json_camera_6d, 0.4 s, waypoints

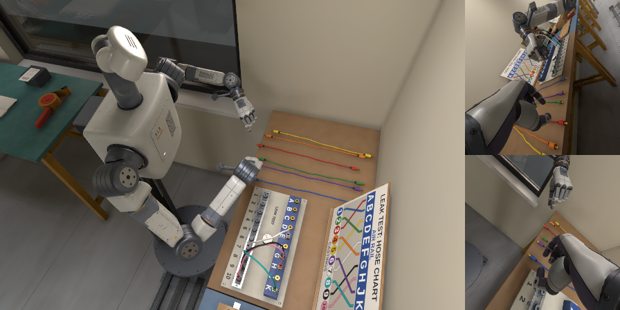R 65 86 1278, 5 58 81, 21 -80 56, 13, tips 17 27 106, 17 67 108, 7 43 74, -10 40 66, -21 39 59. L 74 -129 1427, 37 73 57, -16 -56 81, 11, tips 15 -29 124, 16 -65 125, 7 -44 75, -10 -40 66, -22 -39 60. Base. Camera 1203, -8 -58 -81
{"right": {"position": [0.065, 0.086, 1.278], "rotation": [-0.976, -0.148, 0.162, 0.214, -0.801, 0.559], "gripper": 0.013, "thumb": [0.017, 0.027, 0.106], "index": [0.017, 0.067, 0.108], "middle": [0.007, 0.043, 0.074], "ring": [-0.010, 0.040, 0.066], "little": [-0.021, 0.039, 0.059]}, "left": {"position": [0.074, -0.129, 1.427], "rotation": [-0.914, 0.395, 0.086, -0.164, -0.556, 0.815], "gripper": 0.011, "thumb": [0.015, -0.029, 0.124], "index": [0.016, -0.065, 0.125], "middle": [0.007, -0.044, 0.075], "ring": [-0.010, -0.040, 0.066], "little": [-0.022, -0.039, 0.060]}, "base": [0.000, 0.000, 0.000]}

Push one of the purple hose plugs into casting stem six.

{"right": {"position": [0.064, 0.085, 1.279], "rotation": [-0.976, -0.147, 0.162, 0.214, -0.800, 0.560], "gripper": 0.013, "thumb": [0.017, 0.027, 0.106], "index": [0.017, 0.067, 0.108], "middle": [0.006, 0.043, 0.074], "ring": [-0.010, 0.040, 0.066], "little": [-0.021, 0.039, 0.058]}, "left": {"position": [0.073, -0.130, 1.428], "rotation": [-0.914, 0.396, 0.086, -0.163, -0.555, 0.816], "gripper": 0.010, "thumb": [0.015, -0.029, 0.124], "index": [0.015, -0.065, 0.125], "middle": [0.007, -0.043, 0.074], "ring": [-0.010, -0.040, 0.066], "little": [-0.021, -0.039, 0.060]}, "base": [0.000, 0.000, 0.129]}
